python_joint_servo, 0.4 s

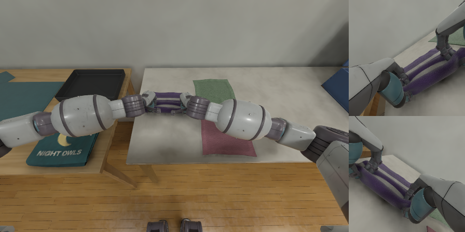R joints 71 42 -74 118 12 -74 73, 669 -56 28, 17 4 -98, 98 7 18, 21, tips 22 41 151, 30 80 153, 6 84 153. L joints 79 51 -82 118 16 -65 78, 681 129 28, 18 -4 -98, -98 7 -18, 21, tips 22 -39 151, 30 -79 153, 6 -83 153. Torso joints 473. Base. Head 0 54. Camera 190 0 625, 58 0 -81, 0 -100 0
right.servo_j([1.247, 0.724, -1.295, 2.060, 0.218, -1.293, 1.280])
right.gripper.move(0.021)
right.move_thumb(0.022, 0.041, 0.151)
right.move_index(0.030, 0.080, 0.153)
right.move_middle(0.006, 0.084, 0.153)
left.servo_j([1.375, 0.884, -1.436, 2.064, 0.271, -1.138, 1.355])
left.gripper.move(0.021)
left.move_thumb(0.022, -0.039, 0.151)
left.move_index(0.030, -0.079, 0.153)
left.move_middle(0.006, -0.083, 0.153)
torso.move(0.473)
base.move(0.000, 0.000, 0.000)
head.move(0.001, 0.950)

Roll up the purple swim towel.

right.servo_j([1.250, 0.720, -1.292, 2.042, 0.236, -1.284, 1.272])
right.gripper.move(0.000)
right.move_thumb(0.024, 0.056, 0.147)
right.move_index(0.030, 0.068, 0.151)
right.move_middle(0.006, 0.076, 0.152)
left.servo_j([1.379, 0.878, -1.434, 2.049, 0.285, -1.133, 1.347])
left.gripper.move(0.002)
left.move_thumb(0.023, -0.054, 0.148)
left.move_index(0.029, -0.068, 0.151)
left.move_middle(0.006, -0.076, 0.152)
head.move(0.001, 0.952)
